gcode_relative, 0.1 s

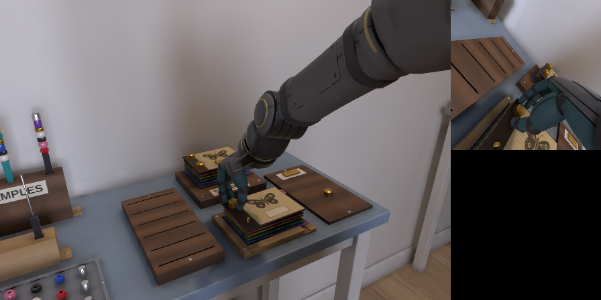R 494 -38 60, -1 0 -100, 100 -1 -1, 25, tips 13 21 104, 20 59 106, 5 58 105. Base. Camera 48 268 399, 77 -50 -40, -55 -84 -2

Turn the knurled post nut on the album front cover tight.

G91 G1 X0.7 Y0.5 Z0.0 A0.1 B0.1 C8.3 S25.5
